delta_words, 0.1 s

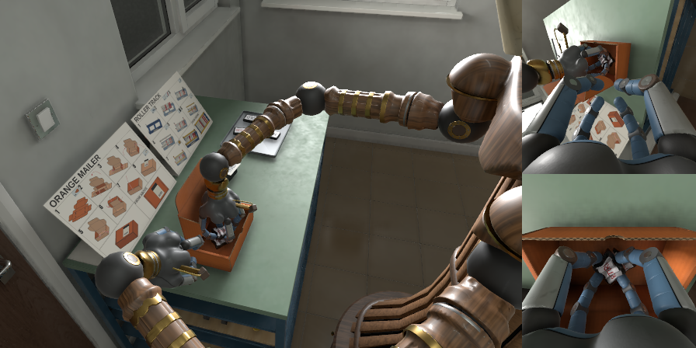R -142 928 747, 0 100 0, -88 0 -47, 46, tips 0 -31 179, 30 0 178, 1 35 179, -30 0 178. L -208 759 544, 21 71 68, 53 50 -68, 34, tips 0 27 178, 26 0 178, 0 -27 179, -27 0 179. Base. Camera 1783, -1 67 74, 100 2 0

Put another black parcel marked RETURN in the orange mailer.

R away 1 tipaway 0 close 15t500504499i498500499m500495498r502500499 L right 0 open 1t500500500i500500500m500500500r500500500 B500500500
